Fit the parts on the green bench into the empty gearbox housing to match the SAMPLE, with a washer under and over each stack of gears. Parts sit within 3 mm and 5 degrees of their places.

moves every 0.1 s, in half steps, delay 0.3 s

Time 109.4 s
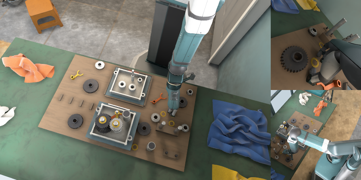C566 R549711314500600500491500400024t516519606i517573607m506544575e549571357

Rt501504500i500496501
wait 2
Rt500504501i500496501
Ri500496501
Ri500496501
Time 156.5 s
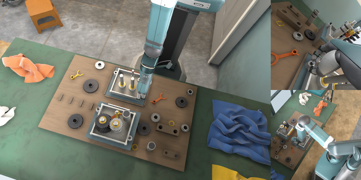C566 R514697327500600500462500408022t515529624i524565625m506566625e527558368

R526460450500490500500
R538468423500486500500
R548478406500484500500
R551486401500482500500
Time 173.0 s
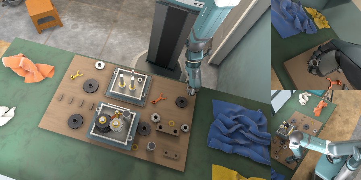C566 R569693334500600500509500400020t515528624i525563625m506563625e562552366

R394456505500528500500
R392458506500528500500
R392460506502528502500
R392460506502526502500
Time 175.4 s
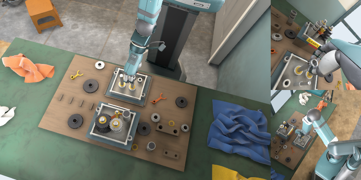C566 R500675337500600500449500414020t515528624i525563625m506563625e524538385

R500562502
R500532502
hold
R500502500
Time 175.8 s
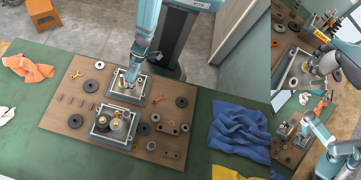C566 R500690337500600500449500414020t515528624i525563625m506563625e519553376

hold
hold
Rt500514496i498494498m500494497
Rt500505499i499498499m500498499
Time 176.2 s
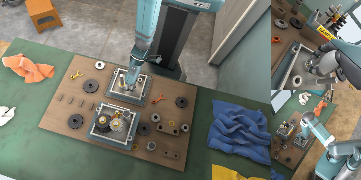C566 R500697337500600500449500414020t515528624i525563625m506563625e517557374

R500500500t500499500i500501500m500501500
Rt500497500i501503500m500503500
Rt500495500i501505500m500505500
Rt500483500i501518500m500518500
Rt500474500i499527500m500527500
Rt500475500i499526500m500526500
Ri499517500m500517500
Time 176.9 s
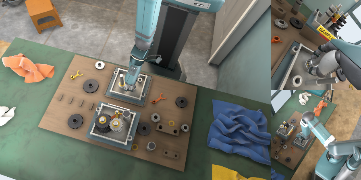C566 R500697337500600500449500414027t515525624i525566625m506567625e517557374

Ri499507500
hold
hold
R500498500
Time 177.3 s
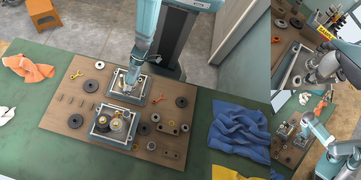C566 R500697337500600500449500414083t515498625i525596626m507596626e517557374

R500486500
R500470500
R500444500
R500422502
R492404500500502500500
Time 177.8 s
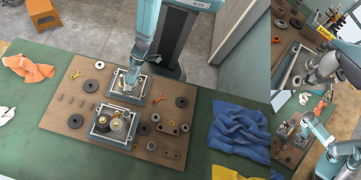C566 R500696337500600500449500414087t515496625i524598626m507598626e518556374

R479404501500506498500
R448438504500512498500
R416480508500518500500
R395514509500520500500
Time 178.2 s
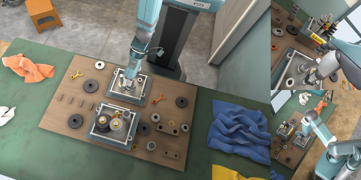C566 R500681337500600500449499414087t515496625i524598626m507598626e522543382

R391530510502520500500
R393534510500520500500
R393534510500518500500
R393534512500518502500
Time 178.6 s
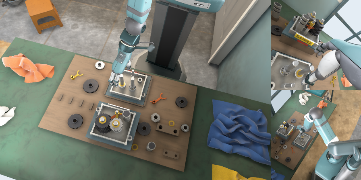C566 R488674338500600500441500419087t515496625i524598626m507598626e518539388

R393536512500516502500
R399536512500516502500
R412536509500512502500
R445540508500508502500
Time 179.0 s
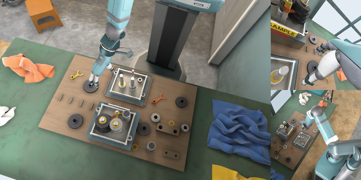C566 R464681339501600500430501429087t515496625i524598626m507598626e507548388

R476542505
R497530503
hold
hold
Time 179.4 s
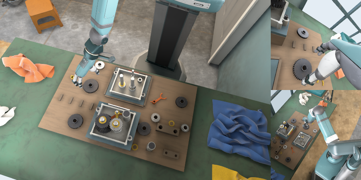C566 R448688341500600500424500435087t515496625i524598626m507598626e498558389

hold
R498522500
R498544498
R500558498
